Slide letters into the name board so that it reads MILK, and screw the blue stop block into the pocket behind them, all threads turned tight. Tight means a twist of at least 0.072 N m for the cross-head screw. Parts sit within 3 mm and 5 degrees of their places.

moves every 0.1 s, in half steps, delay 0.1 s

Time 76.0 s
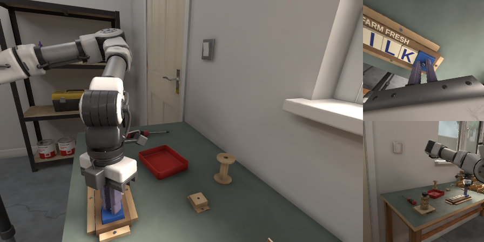C520 R466583333500600500590500457008e444496416

hold
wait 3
R500500500500526500500
R500500500500554500500
R500500500500582500500
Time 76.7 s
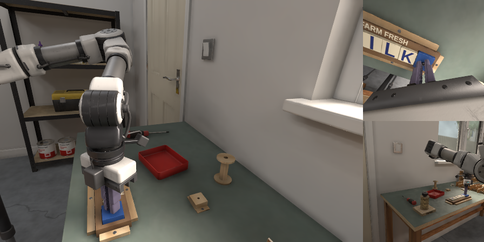C520 R466583333500600500577500436008e444497416

R500500500499602502500
R500500500499612502500
R501500498500614500500
R501500498500614500500
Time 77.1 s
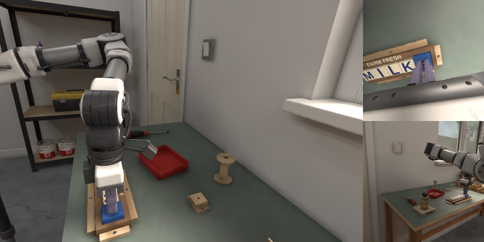C520 R466583333500600500519500402008e445500417

R501500498499614502500
R500500500499614502500
R500500500499614502500
R498500499497614501500
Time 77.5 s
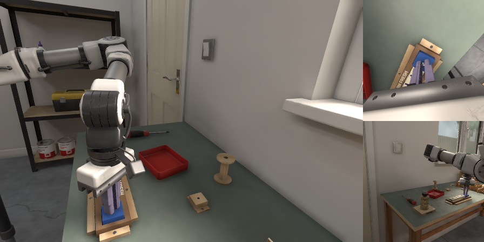C520 R466583333500600500442500419008e445502418

R498500499497614501500
R498500499499616502500
R500500500500616500500
R500500500499614502500
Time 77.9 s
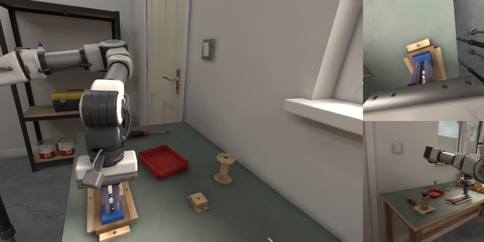C520 R466583333500600500401500487008e445504418

R500500500499614502500
R500500500499614502500
R500500500499614502500
R500500500499614502500
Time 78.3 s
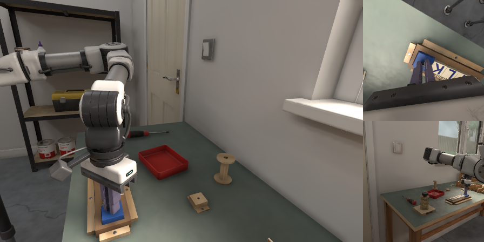C520 R466583333500600500422500563008e445506419

R499500502500616500500
R499500502500616500500
R500500500499614502500
R500500500499614502500
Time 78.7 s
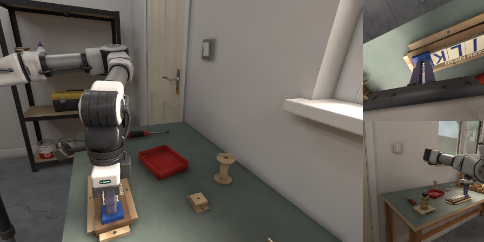C520 R466583333500600500493500600008e445508419

R500500500499614502500
R500500500500614500500
R500500500499608502500
R500500500499570502500
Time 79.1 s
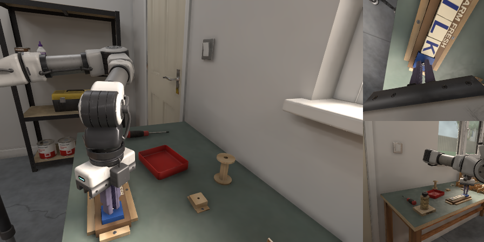C520 R466583333500600501566500575008e445509419

R500500500500528500500
hold
hold
R500500500500500500510
R500500500500500500508
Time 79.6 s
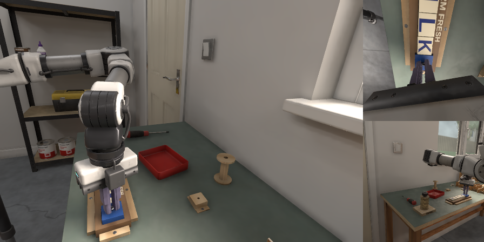C520 R466583333500600501575500566008e445509419

hold
hold
hold
hold
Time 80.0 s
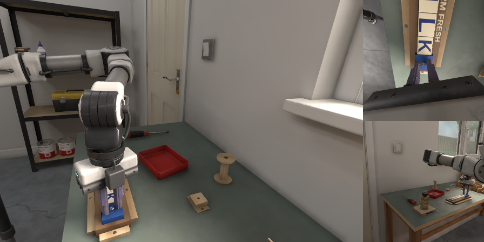C520 R466583333500600501575500566016e445509419

hold
hold
R500500500500474500500
R500500500500446500500
R500500500500418500500e500502500
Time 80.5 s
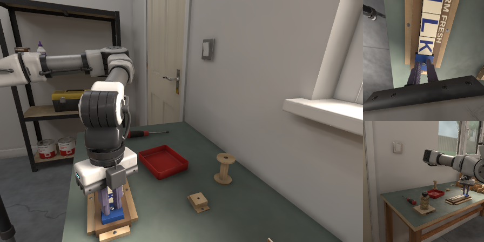C520 R466583333500600501562500578016e445509419

R500500500501398498500
R500500500501388498500
R500500500501386498500
R500500500500386500500
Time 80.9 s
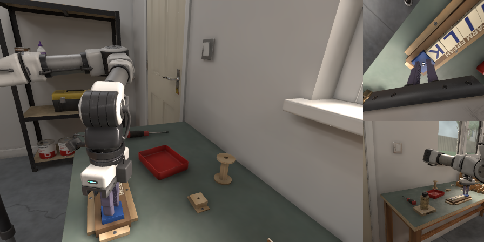C520 R466583333500600500491500600016e445508419

R500500500500386500500
R500500500501386498500
R500500500501386498500
R500500500501384498500
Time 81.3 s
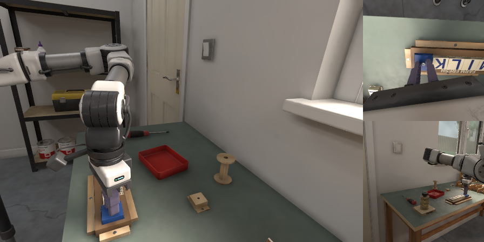C520 R466583333500600500422500562016e445506419

R500500500500384500500e499500502
R500500500500386500500
R500500500500386500500
R500500500501386498500
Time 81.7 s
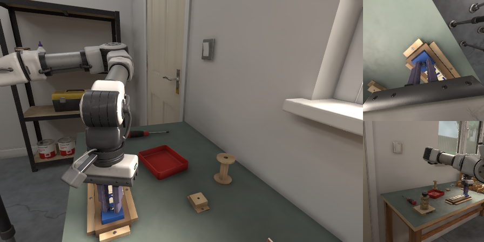C520 R466583333500600500401500486016e445505419

R500500500501386498500
R500500500501386498500
R500500500500384500500
R500500500500384500500
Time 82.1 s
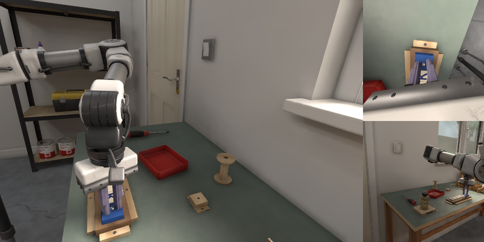C520 R466583333500600500443500418016e445503418

R500500500501386498500
R500500500501386498500
R500500500500386500500
R500500500500386500500
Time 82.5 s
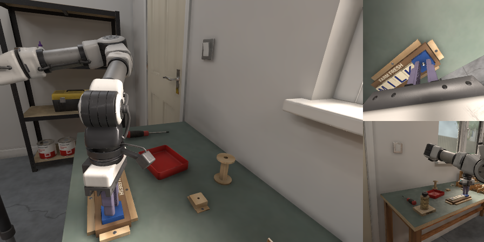C520 R466584333500600500520499402016e445500418

R500500500500386500500
R500500500501384498500
R500500500503392499500
R500500500502430501500
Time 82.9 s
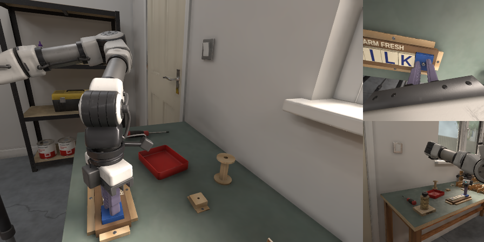C520 R466584333501600500584500446016e445497416

hold
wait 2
R500500500500500500484
hold
hold
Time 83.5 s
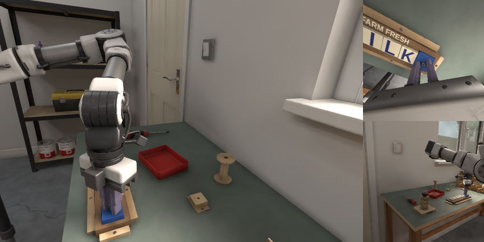C520 R466584333500600500590500457016e445497416

hold
hold
hold
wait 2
R500500500500524500500
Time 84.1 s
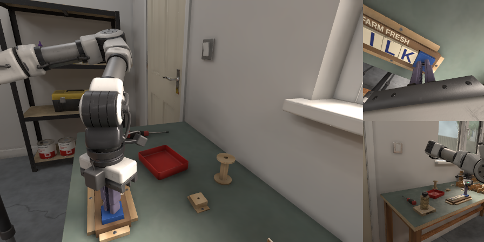C520 R466584333500600500590500457008e445497416

R500500500500554500500
R500500500498584499500
R500500500497602501500
R500500500499612502500
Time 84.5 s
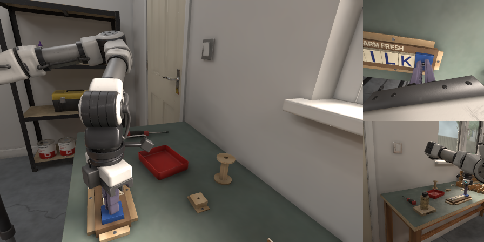C520 R466584333500600500556500417008e445499417

R500500500500614500500
R501500498500614500500
R501500498499614502500
R500500500499614502500
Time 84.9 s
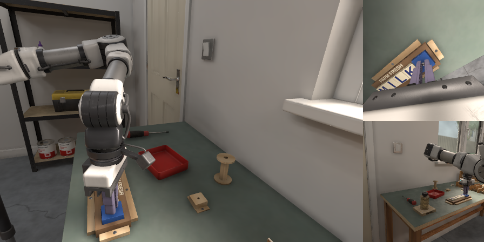C520 R466584333500600500479500402008e445501417

R498500499499614502500
R498500499499614502500
R498500499499616502500
R500500500497616501500
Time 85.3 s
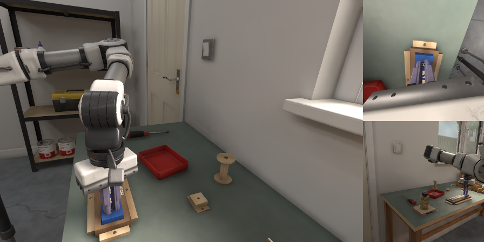C520 R466584333500600500414500448008e445503418

R500500500497614501500
R500500500499614502500
R500500500500614500500
R500500500500616500500
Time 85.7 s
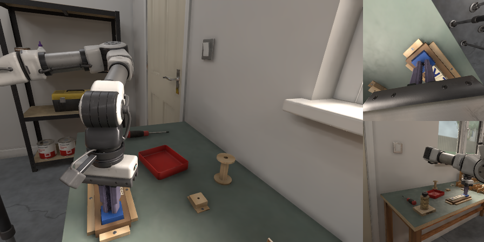C520 R466584333500600500404500527008e445505419

R500500500499616502500
R498500499499614502500
R498500499499614502500
R500500500500614500500
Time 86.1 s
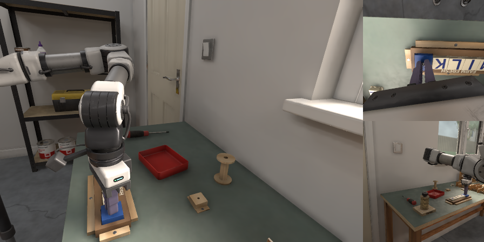C520 R466584333500600500454500589008e445507419

R500500500499616502500
R499502502499616502500
R499502502499614502500
R499502502500614500500
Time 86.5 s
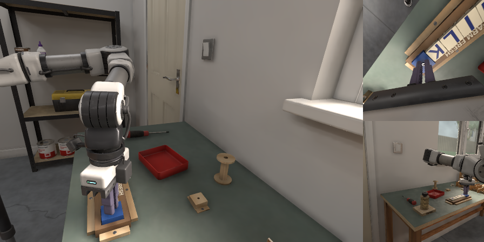C520 R466584333500600500533500594008e445508419

R500502500500608500500e500514504
R500502500500570500500
hold
hold
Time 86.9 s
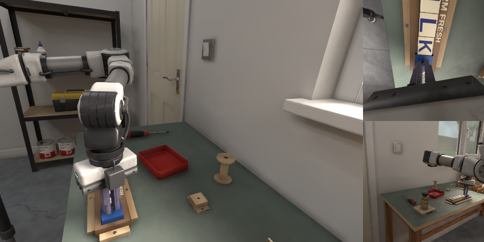C520 R466584333501600500575499566008e445510420

hold
R499502502500500500510
R500502500500500500508
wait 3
R500500500
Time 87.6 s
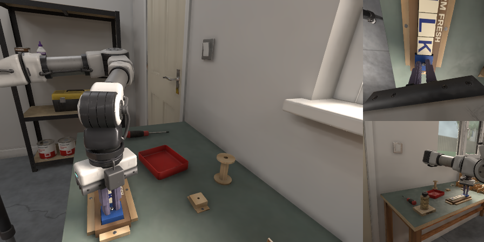C520 R466584333501600500575499566016e445510420

hold
hold
R500500500500476500500
R500500500500446500500
R500500500500416500500
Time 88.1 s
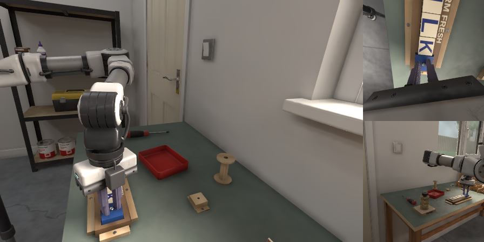C520 R466584333500600500563500578016e445510420

R500500500500398500500
R500500500500388500500
R500500500500386500500
R500500500501386498500
